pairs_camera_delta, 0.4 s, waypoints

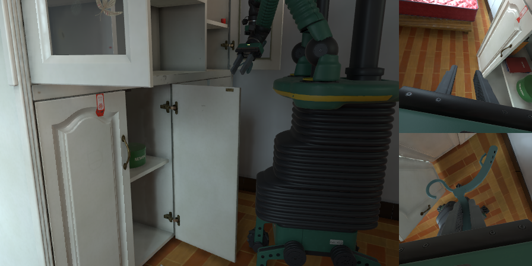R 290 -423 1653, 0 97 23, 70 -17 70, 17. L 162 -262 1299, -47 80 -37, -75 -15 64, 36. Base. Camera 1031, 0 -97 -23

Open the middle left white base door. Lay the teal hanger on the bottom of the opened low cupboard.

R: position x=+0 y=+0 z=+0 rotation rx=+0.0 ry=+0.0 rz=+0.1 grip=-17 | L: position x=+0 y=+0 z=+0 | base forward=-12 left=+113 turn_left=+3.3
